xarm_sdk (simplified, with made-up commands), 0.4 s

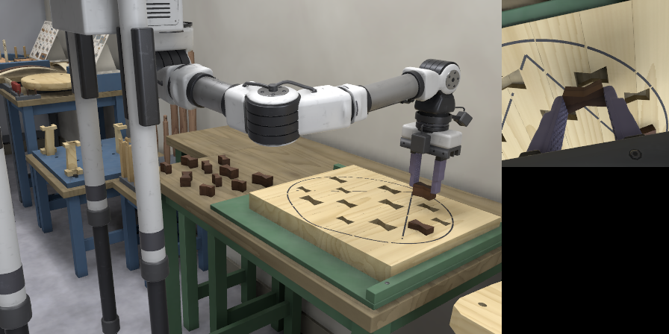R 614 -430 104, 0 0 -100, 3 -100 0, 41. Base. Camera -272 -1023 485, 56 76 -33, 81 -59 0
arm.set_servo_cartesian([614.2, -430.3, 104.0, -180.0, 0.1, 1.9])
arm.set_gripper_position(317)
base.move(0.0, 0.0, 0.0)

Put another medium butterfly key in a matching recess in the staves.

arm.set_servo_cartesian([609.6, -440.5, 96.0, -180.0, 0.1, -0.1])
arm.set_gripper_position(241)
base.move(-0.1, 0.1, 0.0)
